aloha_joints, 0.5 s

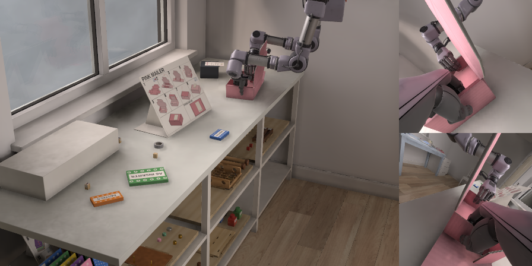R joints 0 2 98 48 -96 -79, 365 -146 828, -6 15 -99, 6 99 14, 0, tips 15 43 122, 21 56 124, 5 56 125, -11 54 122, -29 54 109. L joints 6 -6 89 43 -96 -91, 393 83 823, 0 -20 -98, 10 97 -20, 5, tips 15 -36 124, 21 -56 123, 5 -55 124, -12 -44 56, -28 -40 51. Torso joints 640. Base. Camera -43 2796 1793, 22 -89 -41, -97 -24 1
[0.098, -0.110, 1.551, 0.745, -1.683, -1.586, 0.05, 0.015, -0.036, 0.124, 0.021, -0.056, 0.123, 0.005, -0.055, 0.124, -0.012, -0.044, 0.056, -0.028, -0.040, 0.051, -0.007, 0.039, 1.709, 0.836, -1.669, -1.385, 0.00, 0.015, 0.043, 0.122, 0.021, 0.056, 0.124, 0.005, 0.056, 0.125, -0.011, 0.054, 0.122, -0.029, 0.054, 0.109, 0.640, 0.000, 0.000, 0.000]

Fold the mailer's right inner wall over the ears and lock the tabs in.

[0.099, -0.107, 1.516, 0.752, -1.667, -1.593, 0.00, 0.017, -0.057, 0.116, 0.021, -0.051, 0.122, 0.005, -0.049, 0.121, -0.012, -0.043, 0.056, -0.027, -0.040, 0.051, 0.040, 0.037, 1.634, 0.839, -1.706, -1.365, 0.00, 0.018, 0.058, 0.116, 0.020, 0.047, 0.121, 0.005, 0.050, 0.122, -0.011, 0.051, 0.120, -0.029, 0.054, 0.109, 0.640, 0.000, 0.000, 0.000]
